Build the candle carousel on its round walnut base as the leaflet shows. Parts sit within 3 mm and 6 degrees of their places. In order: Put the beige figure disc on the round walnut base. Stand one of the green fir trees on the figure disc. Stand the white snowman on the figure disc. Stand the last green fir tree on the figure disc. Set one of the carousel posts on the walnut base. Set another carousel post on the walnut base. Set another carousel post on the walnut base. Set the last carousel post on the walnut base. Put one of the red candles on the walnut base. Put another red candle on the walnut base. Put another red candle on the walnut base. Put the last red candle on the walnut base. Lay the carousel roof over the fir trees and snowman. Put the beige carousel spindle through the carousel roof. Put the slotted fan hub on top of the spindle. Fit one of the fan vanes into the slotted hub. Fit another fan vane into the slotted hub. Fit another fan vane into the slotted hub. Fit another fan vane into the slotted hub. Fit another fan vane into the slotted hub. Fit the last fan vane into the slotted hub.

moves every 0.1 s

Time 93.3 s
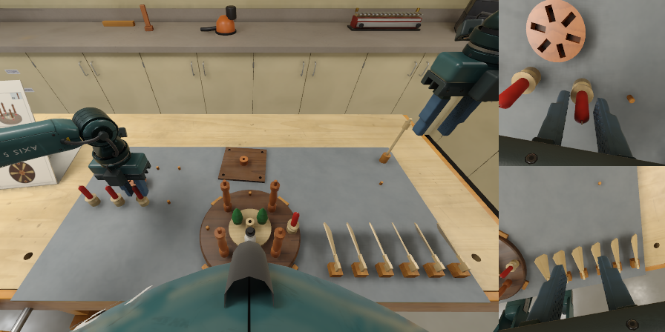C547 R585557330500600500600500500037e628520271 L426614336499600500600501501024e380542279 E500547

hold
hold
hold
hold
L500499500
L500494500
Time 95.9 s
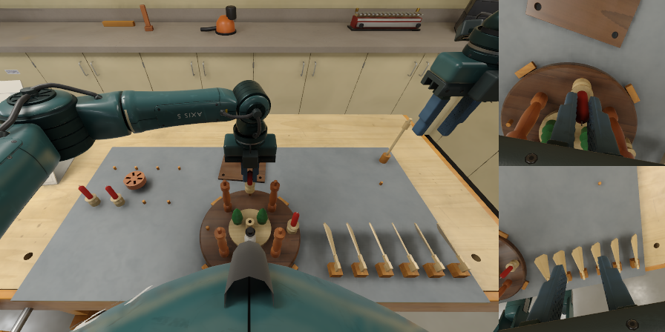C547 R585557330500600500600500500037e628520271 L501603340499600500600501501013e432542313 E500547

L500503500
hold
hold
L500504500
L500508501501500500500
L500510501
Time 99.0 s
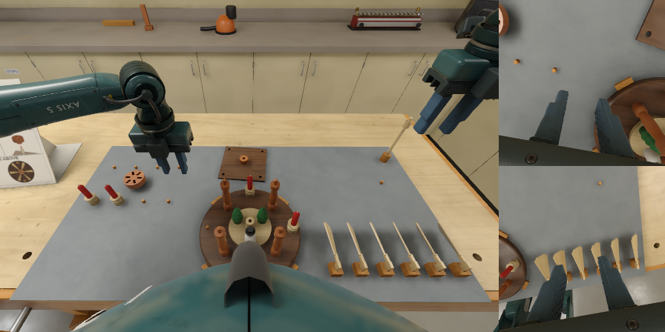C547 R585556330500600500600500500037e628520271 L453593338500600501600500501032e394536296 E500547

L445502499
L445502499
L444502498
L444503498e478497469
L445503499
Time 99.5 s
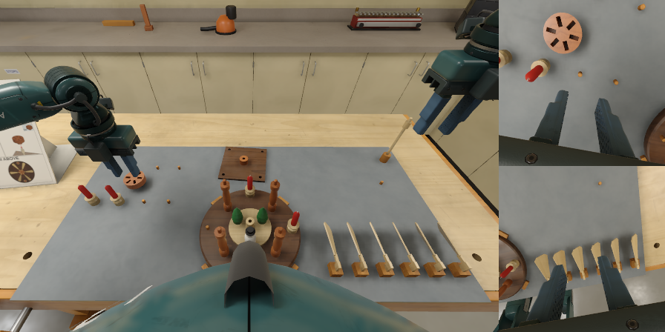C547 R584557330500600500600500500037e628520271 L424595337500600501600500501032e379536279 E500547

L451504499
L461508498
L474511499
L487513500
L496511500
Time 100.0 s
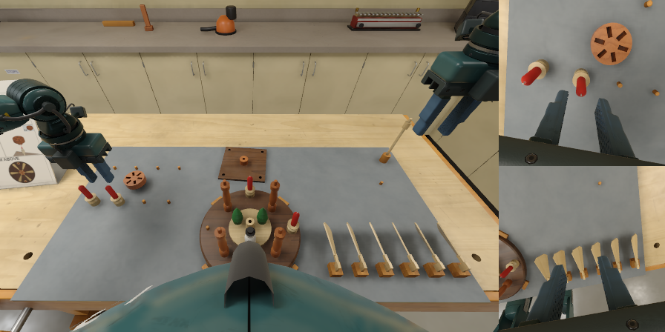C547 R585557330500600500600500500037e628520271 L408600336500600500600500501032e374537270 E500547

L499506500
hold
hold
hold
L501505500
L501512500
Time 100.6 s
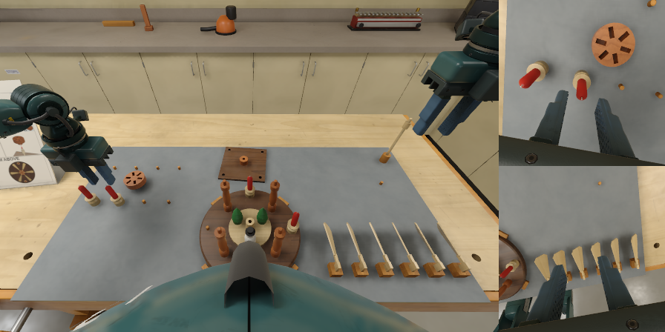C547 R585557330500600500600500500037e628520271 L408602336500600501600500501032e374538270 E500547

L501521500499501500500
L500527500
L500524500500500500500
L500516499
L500507500
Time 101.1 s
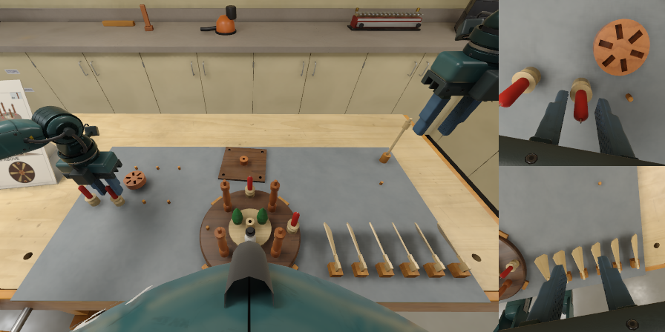C547 R585557330500600500600500500037e628520271 L409613336500600500600500500032e375541271 E500547

hold
L500500500
L500500500500500500468
hold
hold
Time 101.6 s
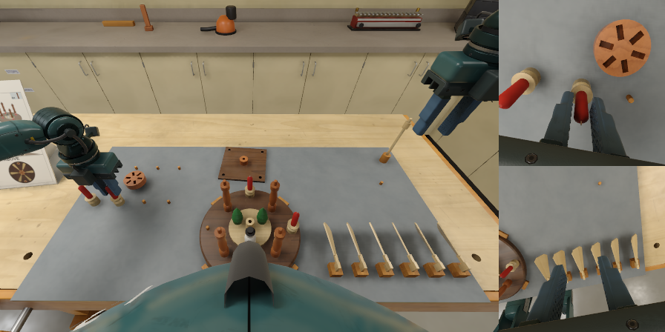C547 R585557330500600500600500500037e628520271 L408613336500600500600500500016e375541271 E500547

hold
hold
hold
L500499500
L500494500
L501486499
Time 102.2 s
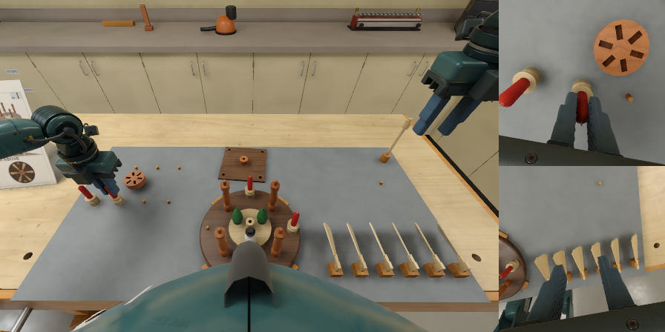C547 R585557330500600500600500500037e628520271 L408612336500600500600500500013e375541271 E500547

L505476497
L512470494
L524471487
L536474481e500491502
L543477478e502491506
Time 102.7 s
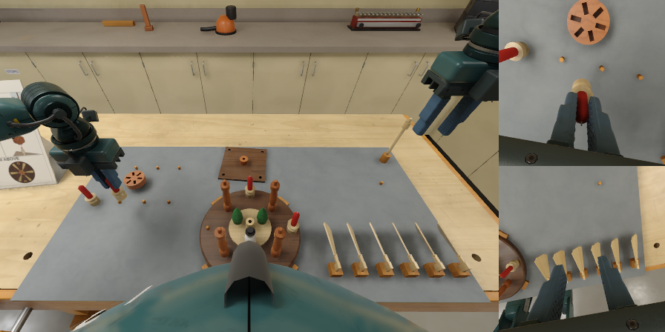C547 R585557330500600500600500500037e628520271 L421597330500600501600500500013e375537270 E500547

L545478476
L545479476
L545479476
L545479477
L544478477
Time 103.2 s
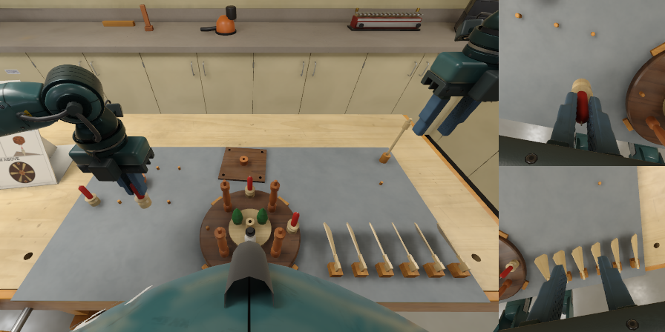C547 R585557330500600500600500500037e628520271 L445586317500600500600500500013e379534279 E500547

L545478476e520486527
L545479476
L545478476
L545479476
L545481476
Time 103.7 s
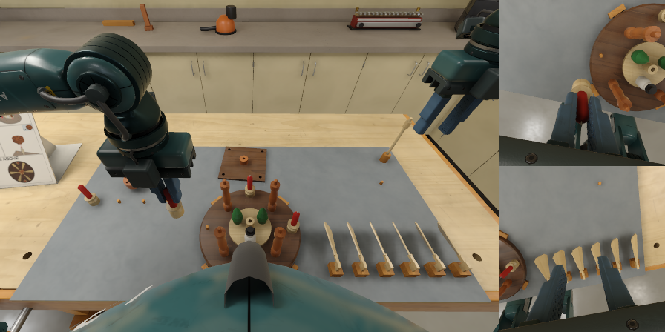C547 R585557330500600500600500500037e628520271 L469574304499600500600501500013e393526295 E500547

L547485475
L548492475
L547501476e550490525
L543515477e548498521
L538528480e545507517
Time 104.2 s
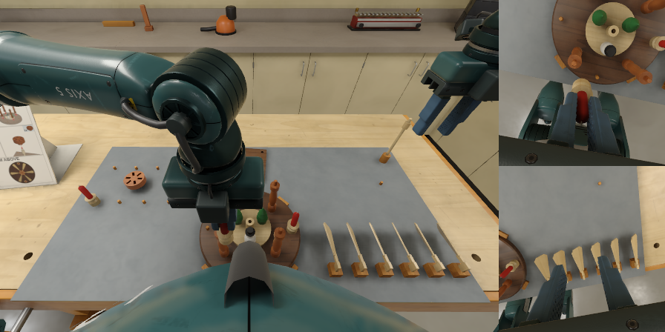C547 R584557330500600500600500500037e628520271 L494575292499600500600501500013e419521309 E500547

L529541485
L520548490
L512549494
L506545497
L502533499
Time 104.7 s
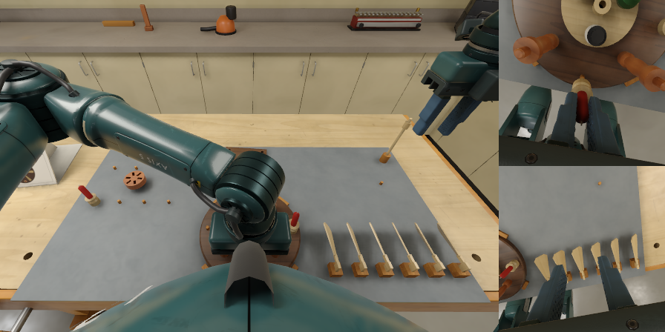C547 R584557330500600500600500500037e628520271 L502599288499600500600501500013e433533314 E500547

L500520500
L500509500
hold
L500500500
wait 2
L499504501
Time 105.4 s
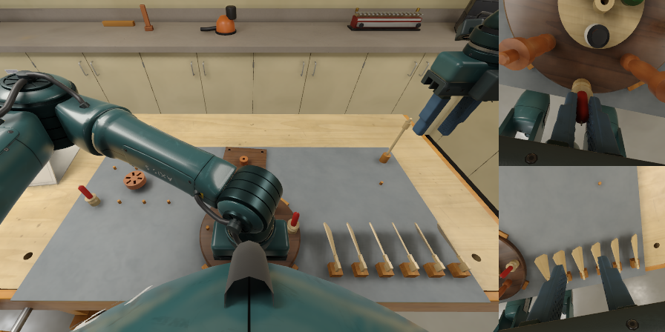C547 R585557330500600500600500500037e628520271 L502603288500600500600500500013e433536314 E500547

L499508502
L500510501
L500510500
L500509500
L500508500
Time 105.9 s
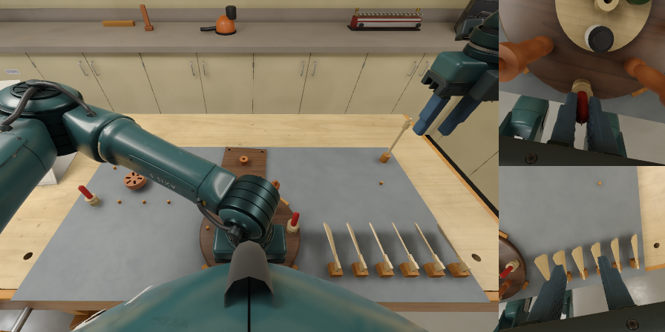C547 R585557330500600500600500500037e628520271 L502608288500600500600500500013e433539314 E500547

hold
L500502500
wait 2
L500502500500500500513
hold
L500501500
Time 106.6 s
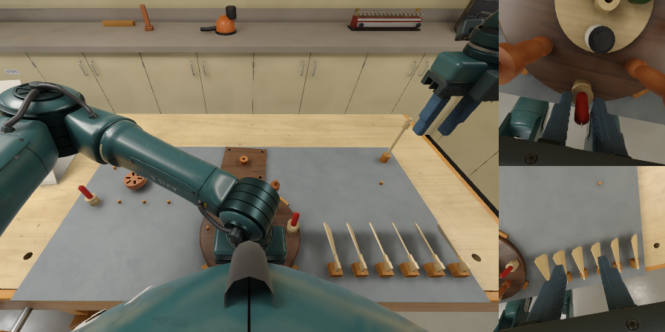C547 R585557330500600500600500500037e628520271 L502609288500600500600500500026e433540314 E500547

hold
L500496500
L500491500
L500482500
L500473500
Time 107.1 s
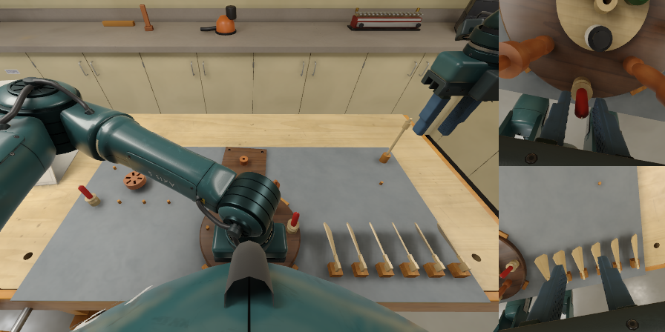C547 R585557330500600500600500500037e628520271 L502605288500600500600500500026e433538314 E500547

L498464501
L494459503
L484462507500500500506
L472472512
L462485517
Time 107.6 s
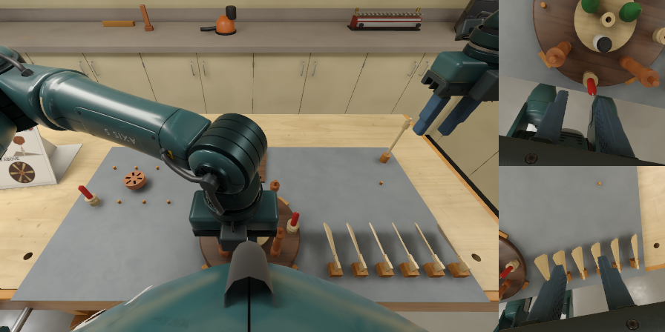C547 R584557330500600500600500500037e628520271 L495586291500600501600500500032e423527311 E500547

L455496520e446498479
L452503521e445501473
L451506522
L451506522
L451506522
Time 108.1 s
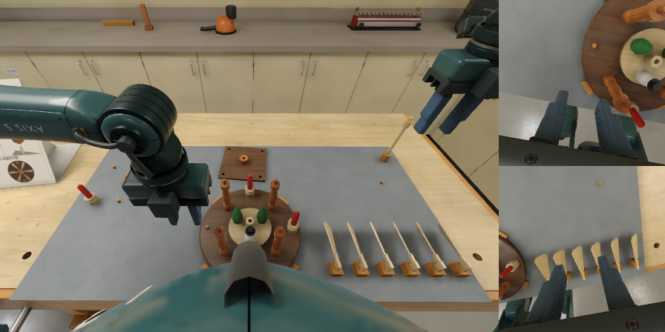C547 R585556330500600500600500500037e628519271 L470586302501600500600499500032e395528296 E500547

L451506522
L451506521
L451506522e472503464
L451506522e478502467
L451506522e483501470
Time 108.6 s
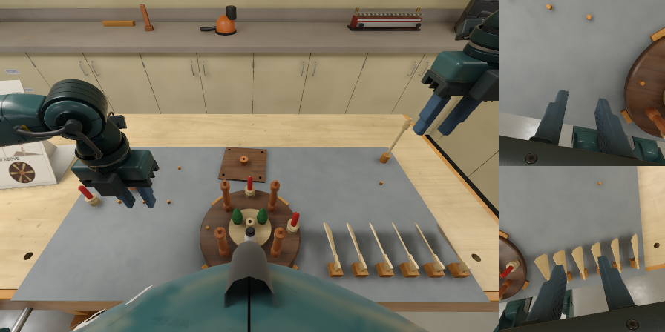C547 R584557330500600500600500500037e628520271 L443590313500600500600500500032e378532277 E500547

L451506522
L452505522
L452505521
L452506522
L452506522
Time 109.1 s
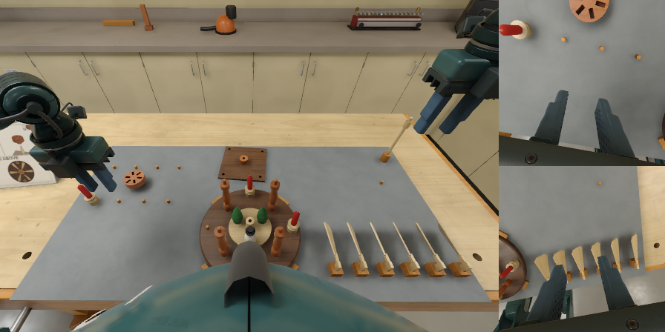C547 R585556330500600500600500500037e628519271 L417592325501600500600499500032e372533265 E500547

L452506522
L452506521
L457507519
L466510515
L479513510
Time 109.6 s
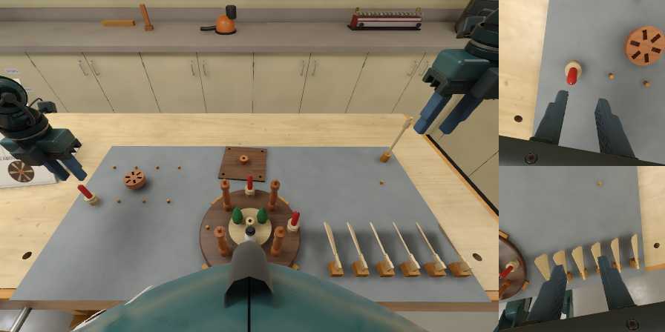C547 R585556330500600500600500500037e628519271 L393596334501600500600499500032e372535263 E500547

L490514505e501499504
L497511502
hold
hold
hold
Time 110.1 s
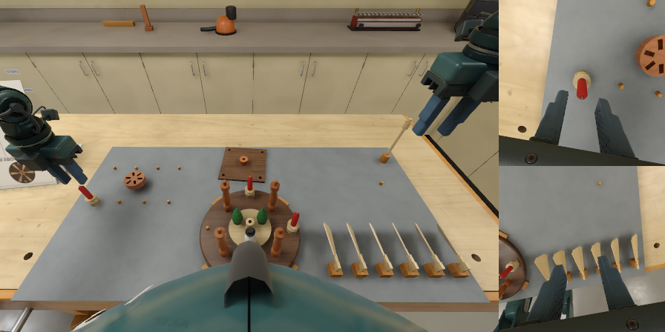C547 R585557330500600500600500500037e628520271 L391601336500600500600500500032e372535264 E500547

L500500500
L500503499500499500500
L500508499
L500516499
L500525500
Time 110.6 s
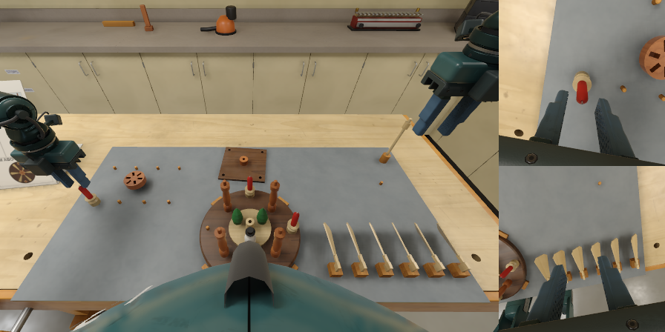C547 R585557330500600500600500500037e628520271 L391606335500600500600500501032e372536264 E500547

L501527500
L501520500
L500511500
hold
L500501500
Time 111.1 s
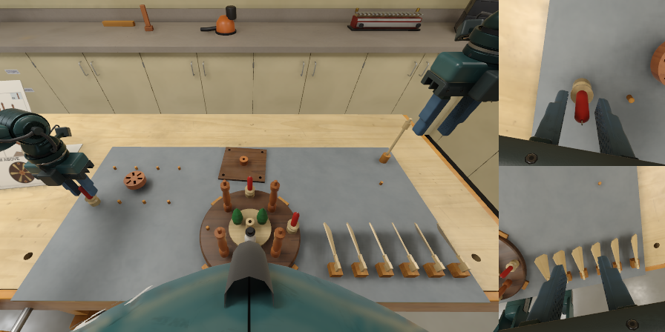C547 R585557330500600500600500500037e628520271 L391613335500600500600500501032e373539266 E500547

L500500500500500500468
hold
hold
hold
hold
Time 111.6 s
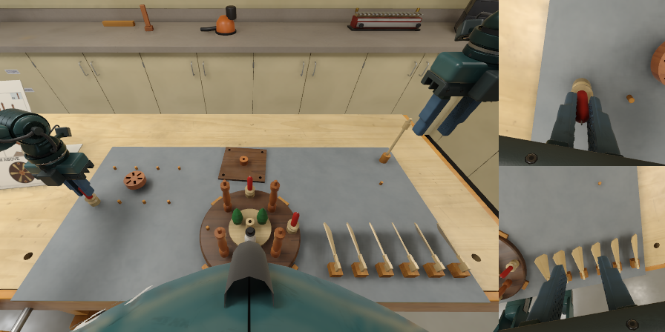C547 R585557330500600500600500500037e628520271 L391614335500600500600500501013e373539266 E500547

hold
L500499500
L500494500
L501487500
L505479499
L511475497
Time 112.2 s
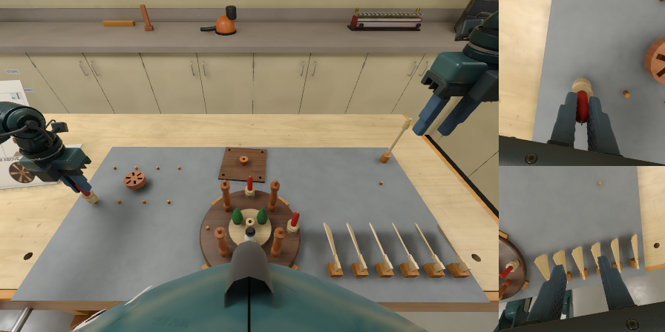C547 R585557330500600500600500500037e628520271 L392608335500600500600500501013e372537265 E500547

L524480493
L537489490
L546495487
L551496486
L552496486e506496516
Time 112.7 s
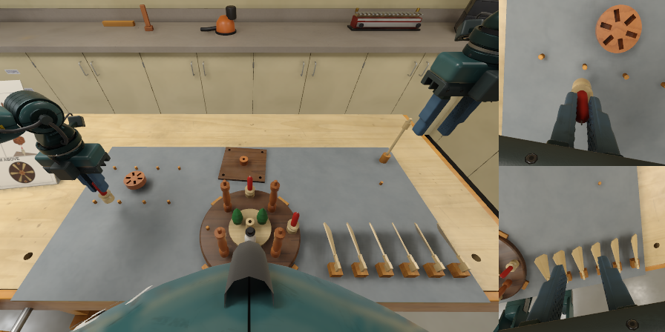C547 R585557330500600500600500500037e628520271 L411602330499600500600501501013e373537267 E500547

L552496486
L552496486
L553497485
L552497486
L552496486
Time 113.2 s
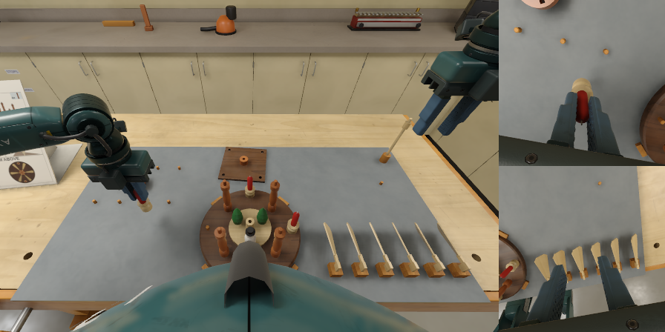C547 R585557330500600500600500500037e628520271 L439600323500600500600500501013e380536279 E500547

L552496486
L552496486e528496534
L551497486
L548497487
L541501488
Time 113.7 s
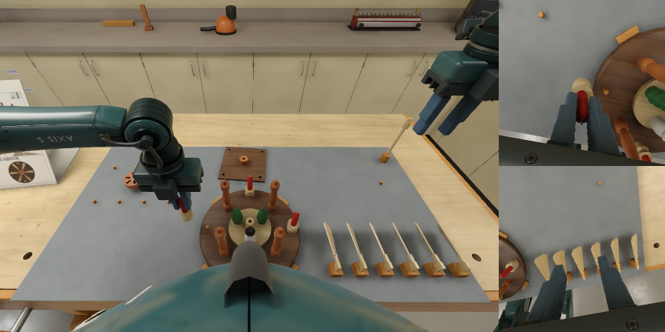C547 R584557330500600500600500500037e628520271 L467598316499600500600501501013e395535297 E500547

L529506491
L516511495
L506512499
L501508500
L500503500
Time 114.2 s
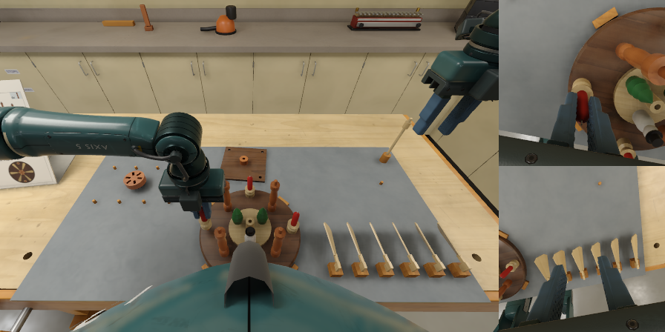C547 R584557330500600500600500500037e628520271 L475602313500600500600500501013e402538302 E500547

R500500500
hold
hold
L500504501
L500508502
L500510501
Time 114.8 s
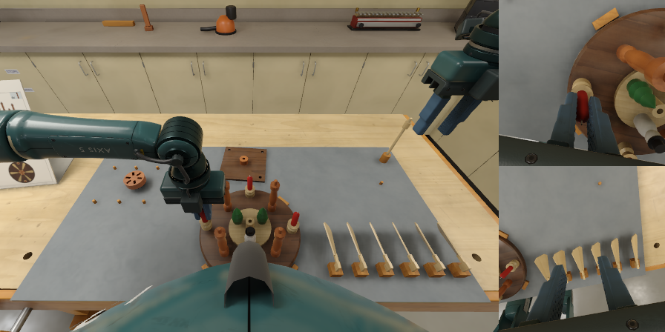C547 R584557330500600500600500500037e628520271 L475605314500600500600500501013e402539302 E500547

L500510500
L500510500
L500508500
L500504500
hold
hold
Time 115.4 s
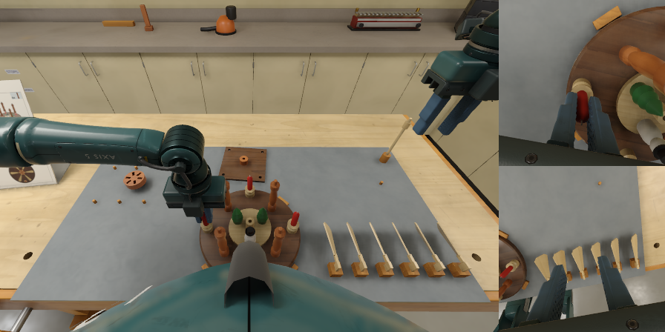C547 R584557330500600500600500500037e628520271 L475608314500600500600500501013e403541302 E500547

L500502500500500500513
hold
hold
hold
L500499500
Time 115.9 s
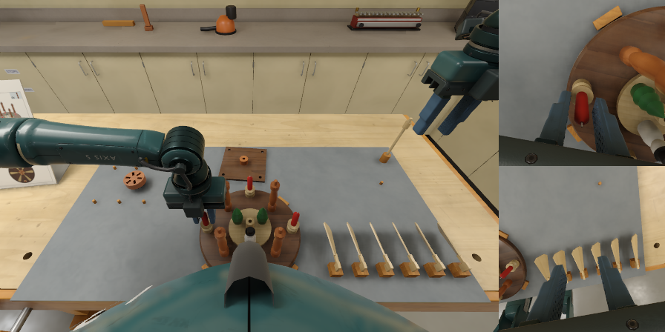C547 R584557330500600500600500500037e628520271 L475608314500600500600500501026e403541302 E500547

L500494500
L500487500
L500477500
L500469501
L502461504
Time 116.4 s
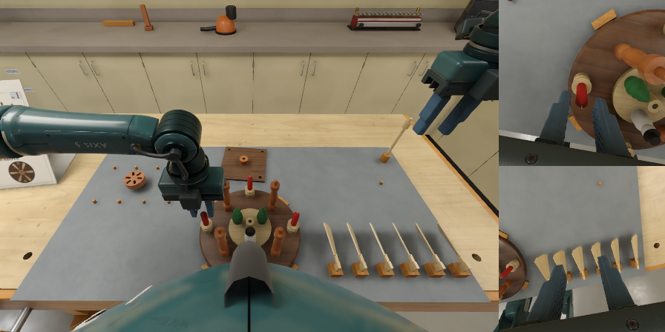C547 R584557330500600500600500500037e628520271 L475599314500600500600500501026e402537302 E500547

L504459510501500501520
L508466522502500501500
L512477534503500500500e515484508
L515490544503500500500
L517499549504500500500
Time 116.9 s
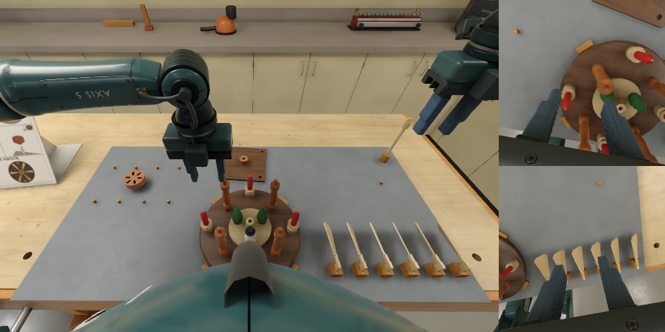C547 R584557330500600500600500500037e628520271 L480584328499600504600501501046e409528306 E500547

L518505550505500500500
L518506551505500500500
L518507551505500500500
L518510551505500500500
L517517548505500500500
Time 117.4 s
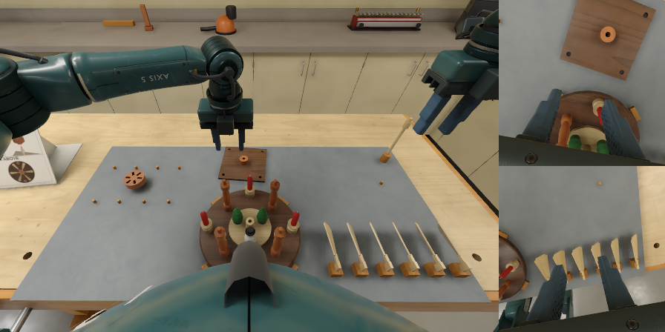C547 R584557330500600500600500500037e628520271 L489587355499599511600501501046e425530312 E500547

L516525544505501500500
L514535537504501500500
L510542529503500499500
L506545519503500499500
L503542511
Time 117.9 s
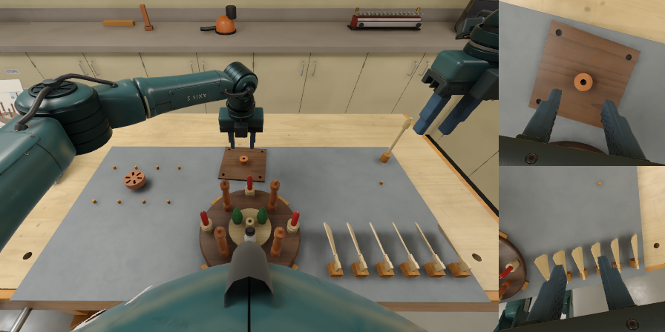C547 R584557330500600500600500500037e628520271 L495605372499599516600500501046e440541314 E500547

L502532504
L501520501
L500510500
hold
hold
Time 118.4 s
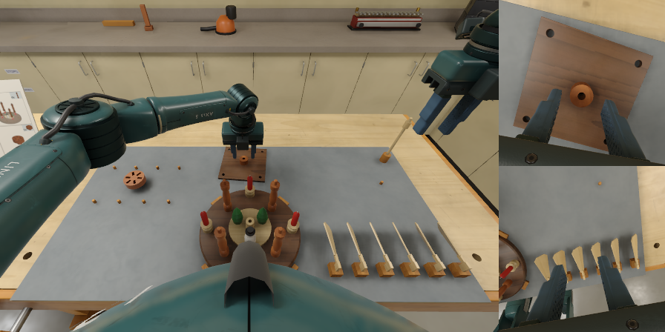C547 R584557330500600500600500500037e628520271 L496615374499598518600500501046e442546314 E500547

hold
L500503501
L500506501
L500512502
L500515502
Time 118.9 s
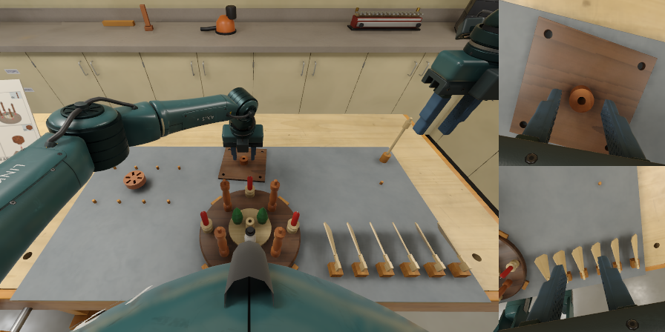C547 R584557330500600500600500500037e628520271 L496618374499598518600500501046e443547314 E500547

L499514502
L500509502
hold
hold
hold
L500500500500500500460
